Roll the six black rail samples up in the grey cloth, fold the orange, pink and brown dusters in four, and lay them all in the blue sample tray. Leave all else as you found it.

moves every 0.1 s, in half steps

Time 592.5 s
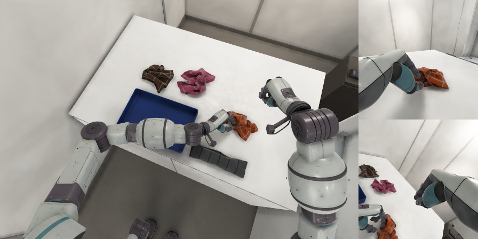C569 R574674337497595531492469595000t516552653i528564655m508554593e596695205 L557751338564577498456534417005t521460653i524424655m508446593e395721317

L505510497
hold
L500500500
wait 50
L502502498500500502500
L507502497
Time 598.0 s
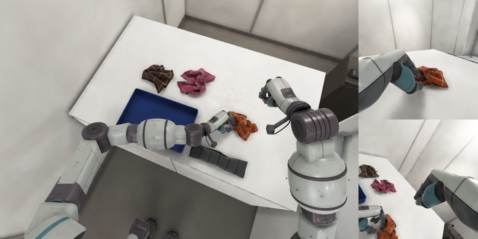C569 R574674337497595531492469595000t516552653i528564655m508554593e596695205 L558752337563577498456534417005t521460653i524424655m508446593e396722317

L511504494501498504500
L514506492501498506500
L514506490502498509500e526490505
L514506492502498509500e525488507
L516506491502496509500e528490505
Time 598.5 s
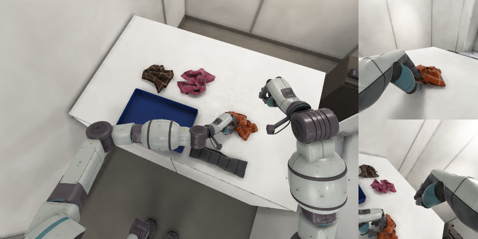C569 R574674337497595531492469595000t516552653i528564655m508554593e596695205 L561753336559581501456533416005t521460653i524424655m508446593e401721317

L516508491500496510500e528494501
Ri501500500 L513504494501498508500e524494500
L509504496501498506500e516494501
Le510498502
Ri500501500 L502504498
